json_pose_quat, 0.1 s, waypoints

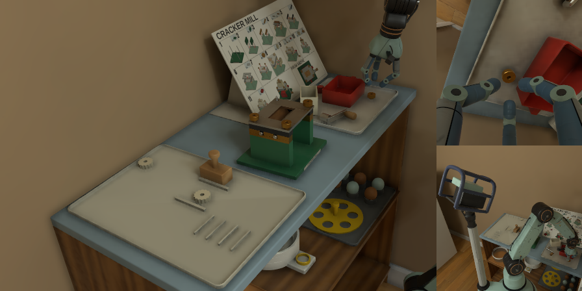R 232 -412 67, 18 -8 -98, 89 -41 20, 29, tips 0 -22 147, 19 11 146, -19 12 146. Base. Camera 303 1030 713, 25 -82 -52, -97 -24 -9
{"arm": {"position": [0.232, -0.412, 0.067], "rotation": [0.083, 0.838, 0.536, 0.058], "gripper": 0.029, "thumb": [0.000, -0.022, 0.147], "index": [0.019, 0.011, 0.146], "middle": [-0.019, 0.012, 0.146]}, "base": [0.000, 0.000, 0.000]}

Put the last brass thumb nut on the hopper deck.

{"arm": {"position": [0.233, -0.413, 0.062], "rotation": [0.082, 0.838, 0.536, 0.056], "gripper": 0.028, "index": [0.019, 0.012, 0.146]}}
